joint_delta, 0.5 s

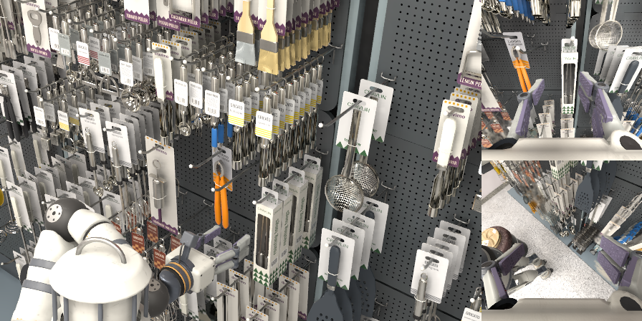R joints 151 76 100 108 131 91 4, 330 -243 1130, 37 58 -73, 75 -65 -14, 120. L joints 148 28 91 131 46 104 99, 441 84 1174, 99 8 -7, 8 -100 0, 62. Torso joints 402. Camera -358 -612 2050, 64 54 -54, 66 -75 3

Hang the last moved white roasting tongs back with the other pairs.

done
